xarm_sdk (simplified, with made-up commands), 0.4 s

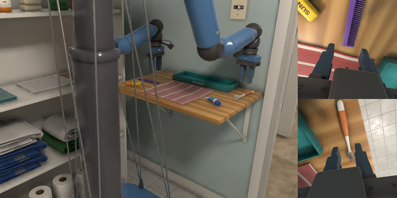R 558 -251 81, 0 0 -100, -14 -99 0, 30. L 419 192 79, 0 0 -100, 100 7 0, 49. Base. Camera -678 -745 447, 70 62 -35, 67 -74 1
right.set_servo_cartesian([557.6, -251.3, 80.7, 180.0, 0.1, -8.2])
right.set_gripper_position(267)
left.set_servo_cartesian([419.5, 191.7, 79.0, 179.8, 0.1, 94.0])
left.set_gripper_position(443)
base.move(0.0, 0.0, 0.0)

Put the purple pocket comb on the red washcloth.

right.set_servo_cartesian([557.7, -251.2, 80.3, 180.0, 0.1, -8.2])
left.set_servo_cartesian([421.2, 230.5, 43.7, 180.0, 0.1, 93.6])
base.move(0.1, 0.0, 0.0)
